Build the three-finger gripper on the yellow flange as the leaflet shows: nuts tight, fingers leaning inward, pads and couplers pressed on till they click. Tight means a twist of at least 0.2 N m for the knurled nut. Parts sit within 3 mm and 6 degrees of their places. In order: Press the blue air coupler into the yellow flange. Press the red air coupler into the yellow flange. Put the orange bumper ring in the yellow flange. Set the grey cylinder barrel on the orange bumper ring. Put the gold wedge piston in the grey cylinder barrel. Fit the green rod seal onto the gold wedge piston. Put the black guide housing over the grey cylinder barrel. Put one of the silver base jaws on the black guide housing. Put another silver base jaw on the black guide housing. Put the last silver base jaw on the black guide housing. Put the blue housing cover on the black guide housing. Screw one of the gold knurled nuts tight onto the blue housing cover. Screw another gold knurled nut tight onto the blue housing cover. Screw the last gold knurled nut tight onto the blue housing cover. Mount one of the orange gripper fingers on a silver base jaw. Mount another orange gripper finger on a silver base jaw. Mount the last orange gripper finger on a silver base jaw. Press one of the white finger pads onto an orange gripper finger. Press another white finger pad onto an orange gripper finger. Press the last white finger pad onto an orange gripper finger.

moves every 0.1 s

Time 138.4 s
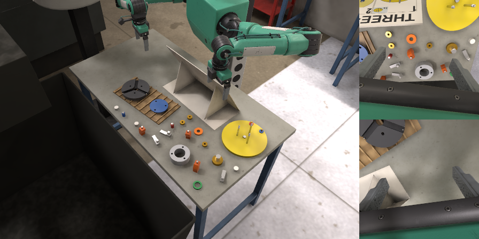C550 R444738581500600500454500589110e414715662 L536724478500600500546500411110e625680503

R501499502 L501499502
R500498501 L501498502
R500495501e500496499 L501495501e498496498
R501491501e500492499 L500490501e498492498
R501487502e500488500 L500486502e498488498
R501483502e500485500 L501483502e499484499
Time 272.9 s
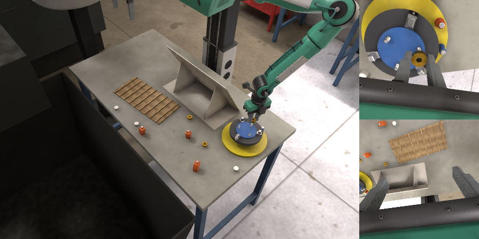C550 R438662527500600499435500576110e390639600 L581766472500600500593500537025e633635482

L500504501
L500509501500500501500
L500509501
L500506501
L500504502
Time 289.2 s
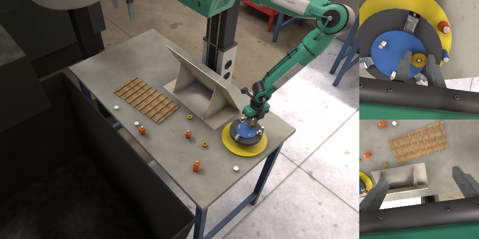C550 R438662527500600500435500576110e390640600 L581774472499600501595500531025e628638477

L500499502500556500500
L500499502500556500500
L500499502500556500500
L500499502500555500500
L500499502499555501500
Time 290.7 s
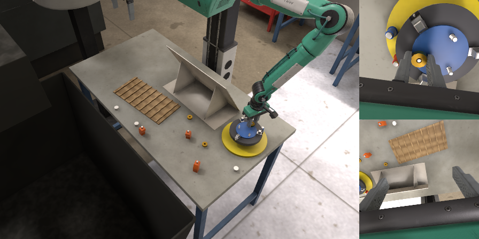C550 R438662527500600500435500576110e390640600 L581774472500600501407500464025e627638476

L500499502500556501500
L500499502500556500500
L500499502500555500500
L500499502500555501500
L500499502500556501500
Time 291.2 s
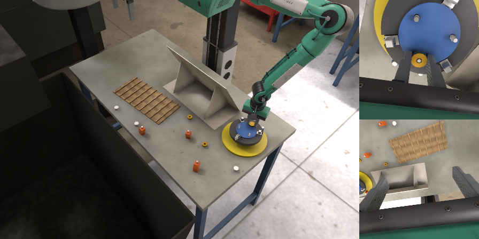C550 R438662527500600500435500576110e390640600 L581774472500600501421499561025e626637476

L500499502500556501500
L500499502500552501500e502502501
L500499502500533501500
hold
L500498502500502500500
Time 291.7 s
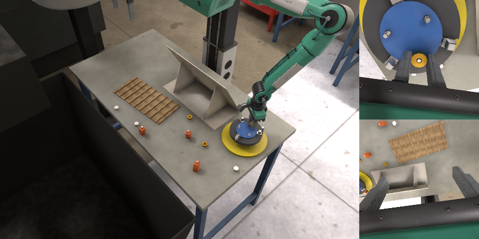C550 R438662527500600500435500576110e390640600 L581774472499600501480499598025e627638476

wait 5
L500498503
hold
hold
L500498503500500500514
L500498503500500500509
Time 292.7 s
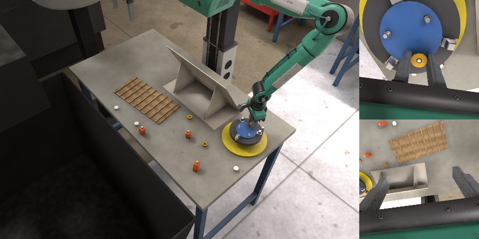C550 R438662527500600500435500576110e390640600 L581774472499600501480499598036e627638476

hold
hold
L500499501500488500500
L500499501500466500500
L501499501500450500500
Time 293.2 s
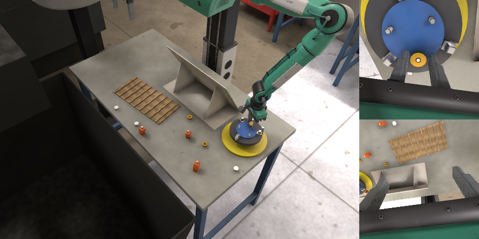C550 R438662527500600500435500576110e390640600 L581774472499600501459499591034e627637476

L501499502500445500500
L500499502500444500500
L500499502500444500500
L500499501500444500500
L500499501500444500500
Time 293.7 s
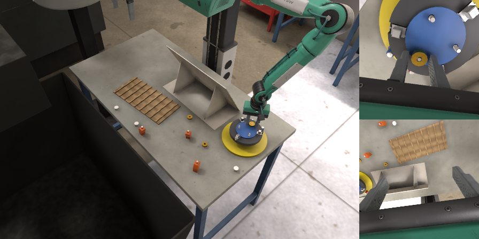C550 R438662527500600500435500576110e390640600 L581774472499600501401499512034e627637476

L500499501500445500500
L500499502500445500500
L500499502500444500500
L500499502501444500500
L500499502501444500500
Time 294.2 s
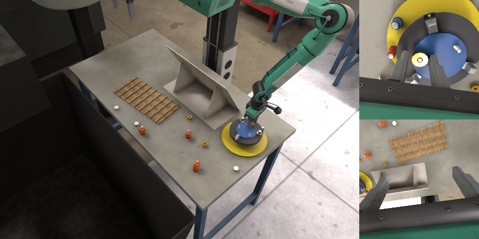C550 R438662527500600500435500576110e390640600 L581774472499600501439500421034e627637476

L500499501500445500500
L500499501500445500500
L500499502500444500500e503504502
L500499502500444500500
L500498502500445500500
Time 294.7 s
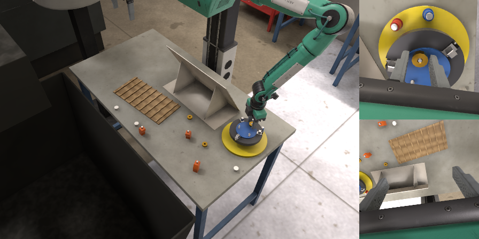C550 R438662527500600500435500576110e390640600 L580774472499600500536501407034e628638477

L501498502501445500500
L500499501501444500500
L500499501500444500500
L500499502500444500500
L501499502500444500500
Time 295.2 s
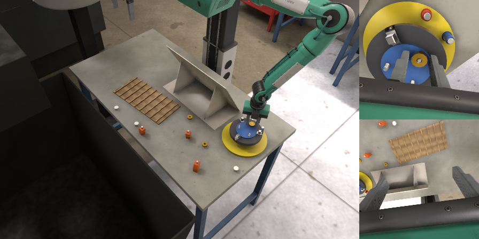C550 R438662527500600500435500576110e390640600 L581774472499600500598501482034e628638477

L501499502500444500500
L500499502500445500500
L499499501500445500500
L499499501500444500500
L500499502500444501500
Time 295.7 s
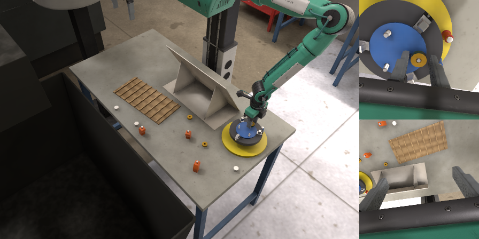C550 R438662527500600500435500576110e390640600 L581774472500600500566500575034e628638477

L501499502500457501500
L501499502500479500500
L500499501500494500500
hold
hold
